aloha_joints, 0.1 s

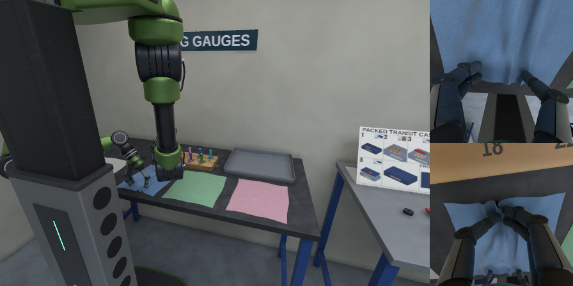R joints -29 2 99 33 -80 121, 426 38 7, 0 -2 -100, -3 -100 2, 2, tips 0 -10 144, 12 9 146, -12 9 146. L joints -33 -31 127 34 -76 119, 234 51 14, 0 1 -100, -3 -100 -1, 66, tips 0 42 145, 12 -40 146, -12 -41 147. Torso joints 696. Base. Camera -465 -545 577, 89 26 -38, 28 -96 1
[-0.580, -0.534, 2.223, 0.591, -1.331, 2.083, 0.52, 0.000, 0.042, 0.145, 0.012, -0.040, 0.146, -0.012, -0.041, 0.147, -0.512, 0.032, 1.729, 0.575, -1.399, 2.115, 0.01, 0.000, -0.010, 0.144, 0.012, 0.009, 0.146, -0.012, 0.009, 0.146, 0.696, 0.000, 0.000, 0.000]

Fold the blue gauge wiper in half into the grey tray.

[-0.579, -0.535, 2.206, 0.594, -1.318, 2.072, 0.53, 0.000, 0.042, 0.145, 0.012, -0.041, 0.146, -0.012, -0.041, 0.147, -0.511, 0.032, 1.726, 0.575, -1.398, 2.114, 0.03, 0.000, -0.011, 0.145, 0.012, 0.010, 0.146, -0.012, 0.009, 0.146, 0.695, 0.000, 0.000, 0.000]
